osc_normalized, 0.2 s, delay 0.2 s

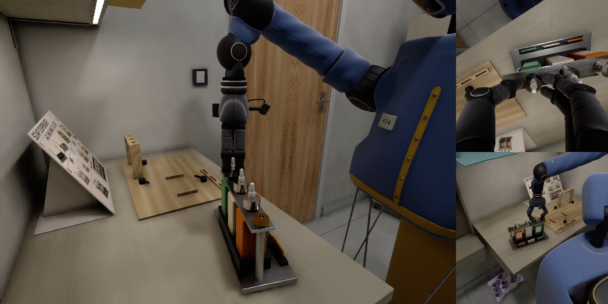R 618 -13 176, 0 1 -100, 21 98 1, 35, tips 0 -29 176, 15 28 178, -15 28 178. Base. Camera 733 552 401, -17 -93 -31, -98 18 0

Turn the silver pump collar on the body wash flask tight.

[0.011, -0.001, 0.003, -0.007, -0.009, 0.571, 0.53, 0.000, -0.006, 0.000, 0.000, 0.000, 0.000, 0.000, 0.000, 0.000, 0.000, 0.000, 0.000]
